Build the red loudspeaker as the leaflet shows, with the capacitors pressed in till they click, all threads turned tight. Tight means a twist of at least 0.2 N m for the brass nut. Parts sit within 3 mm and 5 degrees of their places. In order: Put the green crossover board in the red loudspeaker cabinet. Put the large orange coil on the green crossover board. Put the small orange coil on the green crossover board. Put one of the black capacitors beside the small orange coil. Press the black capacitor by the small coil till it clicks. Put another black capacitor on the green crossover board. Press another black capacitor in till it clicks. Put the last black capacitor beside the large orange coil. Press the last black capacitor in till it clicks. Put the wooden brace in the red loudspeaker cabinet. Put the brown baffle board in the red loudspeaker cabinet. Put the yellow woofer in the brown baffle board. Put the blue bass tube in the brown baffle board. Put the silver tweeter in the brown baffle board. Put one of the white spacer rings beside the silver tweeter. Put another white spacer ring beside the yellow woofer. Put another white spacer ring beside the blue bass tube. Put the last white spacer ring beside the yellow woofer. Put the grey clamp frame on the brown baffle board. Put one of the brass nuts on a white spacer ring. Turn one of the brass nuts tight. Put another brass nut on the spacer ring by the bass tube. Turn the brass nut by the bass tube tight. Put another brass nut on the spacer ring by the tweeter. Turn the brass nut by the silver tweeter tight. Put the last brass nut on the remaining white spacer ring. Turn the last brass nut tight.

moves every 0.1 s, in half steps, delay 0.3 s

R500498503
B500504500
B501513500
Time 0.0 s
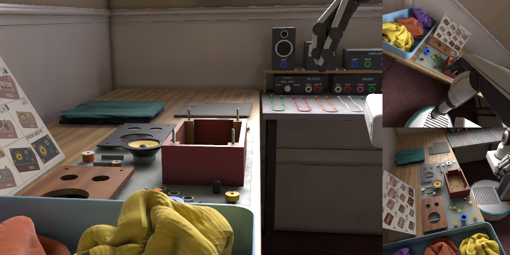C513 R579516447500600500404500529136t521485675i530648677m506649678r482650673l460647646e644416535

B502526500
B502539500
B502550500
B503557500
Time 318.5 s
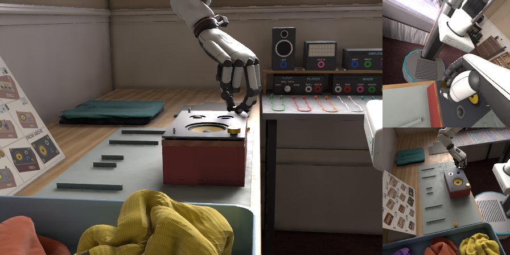C513 R530551540500600501551501414014t520549676i534587677m508583676r486561579l469560572e577431511

R504498501t505523492i497489496m500492497
R501498498500500500500t504519494i498491497m500494498
Ri498491497
hold
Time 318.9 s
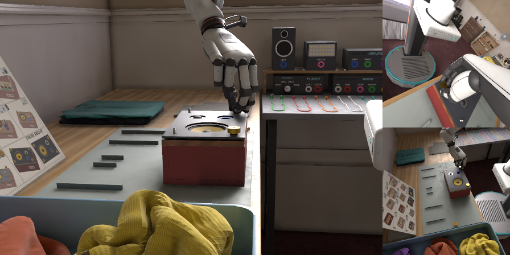C513 R530550540500600500545500411015t521549676i534586677m509583677r486561579l469560572e579430513

Ri498490497
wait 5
R504498501502498501500t502512497i499494498m500497499
R506498502502494501500t500502500i500499500m500499500
R506496502502490501500t500499500i500501500m500501500
R506496502500480500500t500499500i500502500m500502500r501500500l499500500
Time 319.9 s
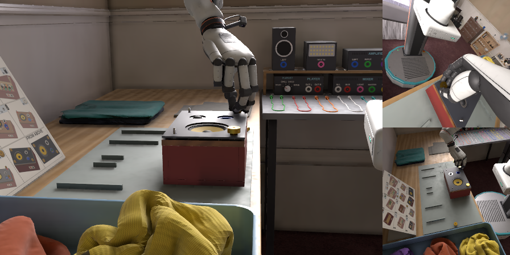C513 R530550540500600500545500411015t521548676i534587678m509583677r486561579l469560572e579431512

R503498502500446500500t500499500i500502500m500502500
R502500501502412501500t500499499i500503500m500502499
R501500498502396501500t500498499m500502499r499500500l501500500
R501498498501396498500i499500500
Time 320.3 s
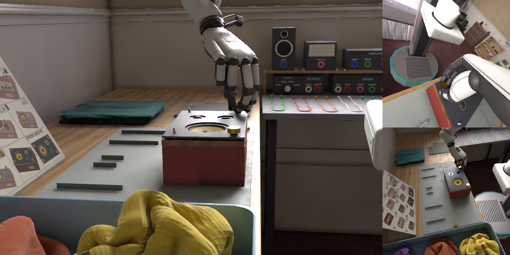C513 R530550540499600500563501422020t521546677i534589678m509586678r487561579l468560572e577431511

R500498497502394497500i500499500
R500498497503394500500m500501500r500499501l501499501
R501498498503396500500t500499501i500501500m500502501r500500505l500500504
R503498500503394500500i500501500r500499505l501497507
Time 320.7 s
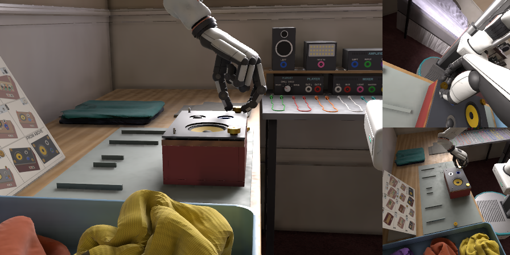C513 R530550539499600499600501501024t521544676i534590678m509588677r486561579l468560572e575428500

R504498498503394500500r500499504l500499505
R504496498502396501500m500501500r500496506l501497506
R503496500502396501500l501498505
R503498500502394501500r500498505
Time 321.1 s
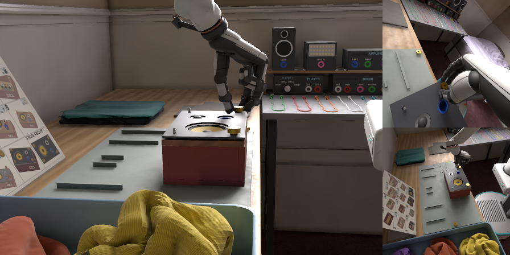C513 R530550539500600499568501573026t521543677i534590678m509590678r486559585l469557578e585420489

R504498498502396501500t501500500r500500503l501500503
R504498498500398503500r500500503
R504498498500406503500
R504498498500412503500r500500502
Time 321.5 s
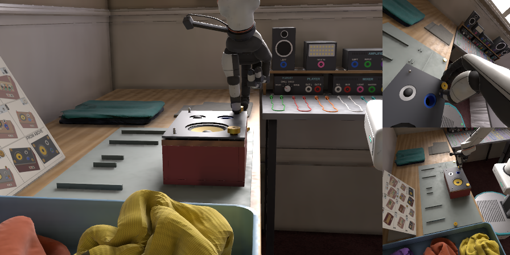C513 R530550539501600499505501600027t521542677i534590678m509591678r486557591l470555583e603412483

R504498498500434503500
R504498498499468504500
R503496500
hold
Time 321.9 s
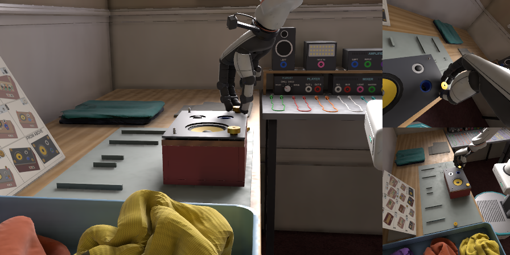C513 R530550539501600500442500581027t521542677i534590678m509591678r486557593l470556584e616410481

hold
R500502500500504500500t500505500i500496500m500496500
hold
R500502500500504500500t500505500i500496500m500496500
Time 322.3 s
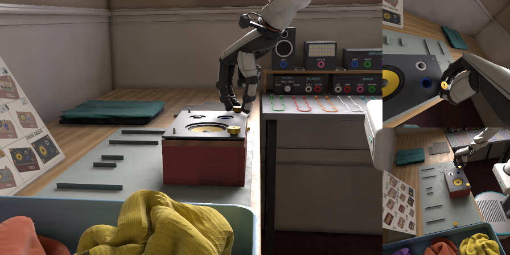C513 R530549539499600500441500581027t521542677i534590678m509591678r486557593l470556584e617410480

R502500501500506500500t500505498i499498499m500499499
R502500501500510500500t501514495i498495498m500495497r500501496l500500497
R500500500500518500500t502518494i498492497m500494497r500500496l501500496
R499498502500546500500t502519494i498491497m500493497r500500496l501501496
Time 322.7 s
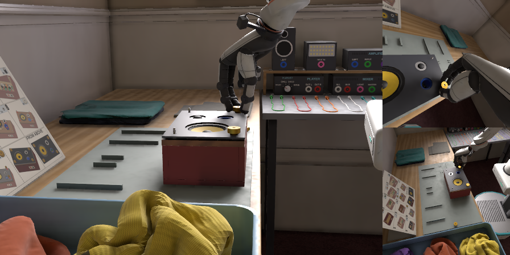C513 R530550539500600500444500583019t522546677i534587678m509586678r486557593l470556584e616410481

R498498503500574500500t503526491i498487496m499490496r499500496l501501496
R499498502500592500500t503531488i498485495m499489495r499500496
R499498502501602498500t504534486i498484495m499489495r500501496l500501497
R499498502500606497500t504533487i497486495r500501496l500501497
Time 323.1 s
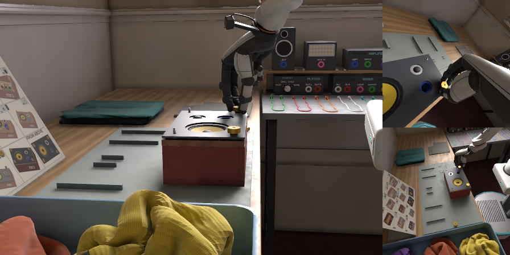C513 R530550539499600500474500597016t521548676i533586677m509584676r486557588l470557580e611411482

R499498502498606499500t503532488i497486495r500501496l500501497
R499498504498606499500t503529489m500490496r500501496l500501497
R500498503497606498500t503527490i498488496m500491497l500501497
R500498503497606498500t502525491i498489496m501493497r499502498
